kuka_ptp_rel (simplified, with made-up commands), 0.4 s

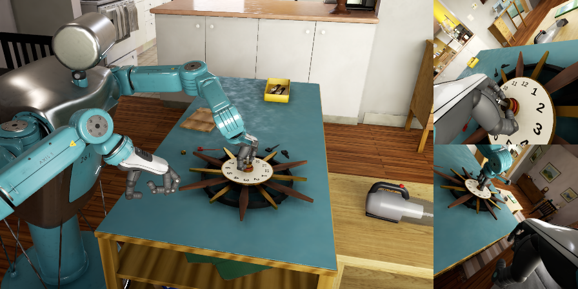R joints 110 77 -59 134 88 -79 33, 500 -263 163, 0 0 -100, 91 42 0, 28, tips 16 17 107, 17 77 107, 6 44 74. L joints 122 5 -103 69 75 -108 131, 665 100 55, 0 0 -100, -32 -95 0, 15, tips 17 -26 107, 18 -67 108, 6 -44 74. Torso joints 54. Base. Camera 772 -893 655, -18 87 -47, 98 21 1

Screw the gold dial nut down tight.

R: PTP_REL {A1 -0.01, A2 0.08, A3 0.02, A4 -0.02, A5 0.05, A6 0.05, A7 -0.08}
R: GRIP(28.6)
L: PTP_REL {A1 0.00, A2 -1.04, A3 -0.23, A4 -1.78, A5 0.73, A6 -0.82, A7 1.35}
L: GRIP(14.3)
L: SET_thumb({thumb_x -0.2, thumb_y 2.0, thumb_z -0.8})
L: SET_index({index_x -0.4, index_y 3.2, index_z -0.8})
